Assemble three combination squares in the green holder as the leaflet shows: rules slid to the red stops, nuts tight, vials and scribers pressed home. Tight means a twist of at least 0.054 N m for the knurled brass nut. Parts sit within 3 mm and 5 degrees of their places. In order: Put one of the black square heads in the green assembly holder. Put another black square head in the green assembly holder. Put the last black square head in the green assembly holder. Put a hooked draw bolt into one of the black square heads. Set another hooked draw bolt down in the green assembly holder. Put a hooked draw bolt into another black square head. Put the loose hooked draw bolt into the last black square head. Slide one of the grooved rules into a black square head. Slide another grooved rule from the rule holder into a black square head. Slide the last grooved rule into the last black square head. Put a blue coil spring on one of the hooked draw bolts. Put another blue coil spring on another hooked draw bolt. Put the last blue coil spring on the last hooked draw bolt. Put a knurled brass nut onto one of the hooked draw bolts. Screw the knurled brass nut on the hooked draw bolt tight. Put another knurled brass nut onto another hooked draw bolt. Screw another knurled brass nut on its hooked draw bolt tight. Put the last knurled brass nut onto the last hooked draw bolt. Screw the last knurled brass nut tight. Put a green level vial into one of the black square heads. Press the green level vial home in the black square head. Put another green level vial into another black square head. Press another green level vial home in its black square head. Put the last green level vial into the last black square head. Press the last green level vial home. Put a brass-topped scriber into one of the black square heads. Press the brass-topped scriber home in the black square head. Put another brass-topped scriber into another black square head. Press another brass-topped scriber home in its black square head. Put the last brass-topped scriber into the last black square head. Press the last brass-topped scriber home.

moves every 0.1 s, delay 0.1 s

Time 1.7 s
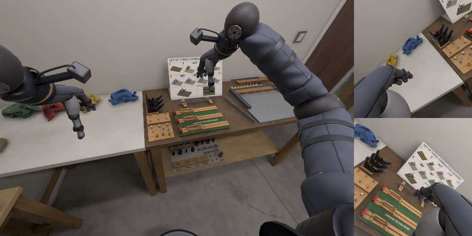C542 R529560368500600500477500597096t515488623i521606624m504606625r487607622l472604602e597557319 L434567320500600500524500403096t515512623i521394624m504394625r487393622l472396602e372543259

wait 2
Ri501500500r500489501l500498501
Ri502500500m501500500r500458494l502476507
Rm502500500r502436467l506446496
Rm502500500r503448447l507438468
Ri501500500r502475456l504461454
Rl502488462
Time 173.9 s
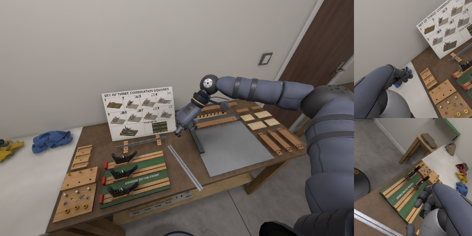C542 R511608342500600500415500448019t517523607i517571608m506543574r490540566l478539559e599552318 L392569287500600500524500403096t515512623i521394624m504394625r487393622l472396602e366556198

R502500500500501500500 L501499501 B500500511
hold
hold
hold
R500519500 B500500500
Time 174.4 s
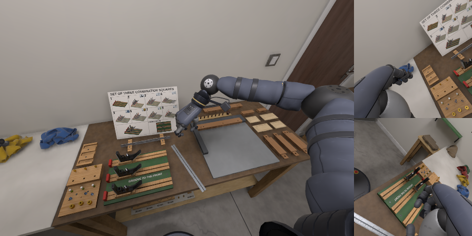C542 R512608342500600500414500448019t517523607i517571608m506543574r490540566l478539559e598552318 L392569287500600500523500403096t515512623i521394624m504394625r487393622l472396602e366555197

R500538499
R500549499e497520502
R500552500500499500500e494520503
R500554500e491523504
R500554500e492526502
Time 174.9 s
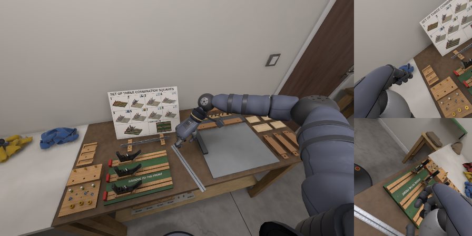C542 R512630342501600500415500448019t517523607i517571608m506543574r490540566l478539559e596560320 L392569287500600500523500403096t515512623i521394624m504394625r487393622l472396602e366556197

R500554499e490527502
R500553499e490525501
R500549499e488525501
R500542500501499501500e489522500
R500525500
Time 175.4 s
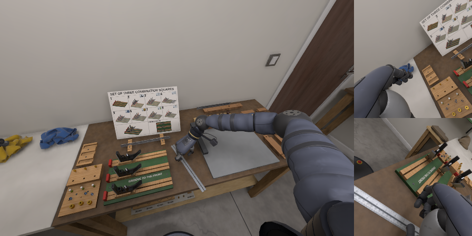C542 R511659341500600499415500447019t517523607i517571608m506543574r490540566l478539559e590574321 L392569287500600500524500403096t515512623i521394624m504394625r487393622l472396602e366556197

hold
R500500500
hold
hold
R500505500
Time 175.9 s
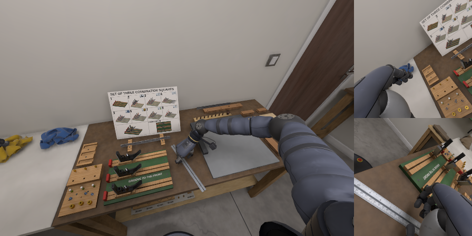C542 R511663342500600500415500447019t517523607i517571608m506543574r490540566l478539560e589578321 L392569287500600500524500403096t515512623i521394624m504394625r487393622l472396602e366555197

R501511499500501500500
R500514499
R500513500
R500510500
R500507500
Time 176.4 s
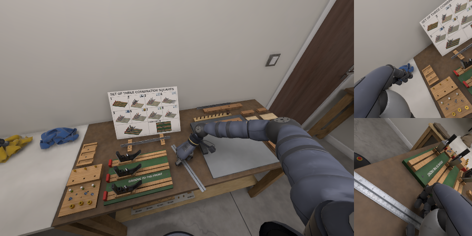C542 R512669341500600500415500447019t517523607i517571608m506543574r490540566l478539560e587581320 L392569287500600500524500403096t515512623i521394624m504394625r487393622l472396602e366555197

R500504500
hold
hold
Rt501505500i501495500
hold
hold
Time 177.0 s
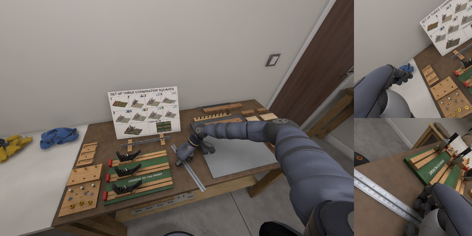C542 R511670341500600500415500447016t517525607i517569608m506543574r490540566l478539559e587582320 L392569287500600500524500403096t515512623i521394624m504394625r487393622l472396602e366555197

Rt500502500i500495500
Rt500501500i500495500
Rt500502500i500495500
Rt500499500i500499500
Rt500502498i500498498m500500499r500500499l500500499
Rt500504497i501496497m500500497r500500497l501500497
Ri501495498
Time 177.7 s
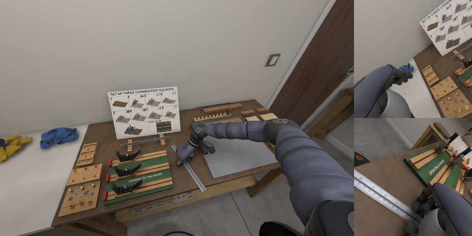C542 R512670341500600500415500447011t517527607i518563608m506543574r490540566l478539559e587582320 L392569287500600500524500403096t515512623i521394624m504394625r487393622l472396602e366555197

R500498500t500505498i501493498m500500497r500500497
R500494500i501493498m500500497r500500497l501500498
R500491500m500500497l501500498
R500490500m500500497r500500497l500500498
R500490500m500500497r500500497l500500498
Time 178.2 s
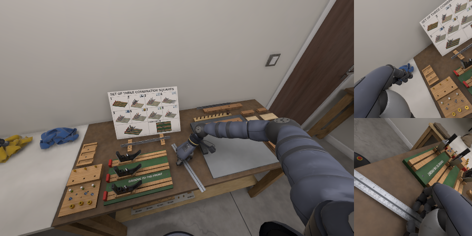C542 R512668341500600500415500447010t518528607i518564608m506544569r490540561l479539555e588581320 L392569287500600500524500403096t515512623i521394624m504394625r487393622l472396602e366555197

R500490500
R500491500m500500497r500501497l500501498
R500491500
R500491500
R500490500m500501498r499501499l500501499e500491503
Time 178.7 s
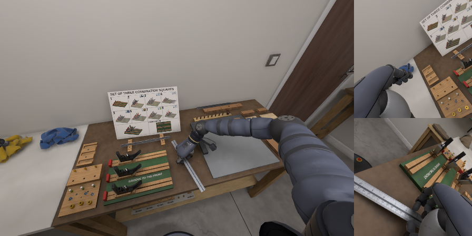C542 R512663341500600500415500447010t518528607i518564608m506544565r490541557l479540552e589579320 L392569287500600500524500403096t515512623i521394624m504394625r487393622l472396602e366555197

R501491500499501499500e501492502
R502493501499502500500e503495500
R503495503500507500500r500502499l500501499
R506497504500513500500
R508498505500517500500
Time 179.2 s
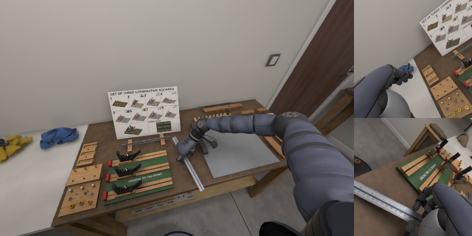C542 R512659342500600500412500452011t518528607i518564608m506545563r490542556l478541551e591575320 L392569287500600500524500403096t515512623i521394624m504394625r487393622l472396602e366555197

R509499505500519500500
R508499505500519500500
R508500505500519500500
R509500506500519500500
R509499506501519500500e511489495
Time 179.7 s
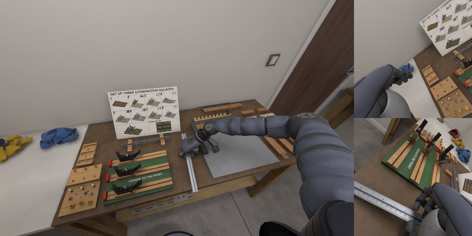C542 R517659345500600499401500484011t518528607i518564608m506545563r490543556l478542551e599573316 L392569287500600500523500403096t515512623i521394624m504394625r487393622l472396602e366555197

R509499506501518500500e508487497
R508500505500518500500e506487498
R508500505500519500500e505485499
R509500506500519500500e503486500
R509499506500519500500e505494497
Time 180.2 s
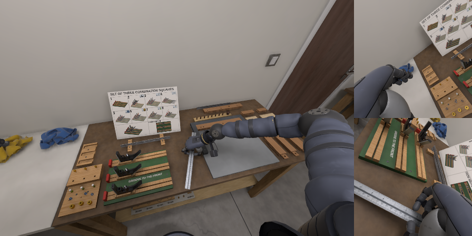C542 R521659348500600500402500519011t518528607i518564608m506545563r490543556l478542551e603566314 L392569287500600500524500403096t515512623i521394624m504394625r487393622l472396602e366555197

R509500505499519500500e509501493
R509500505500519500500
R508499505500519500500
R509499506500519500500
R509500506500519500500
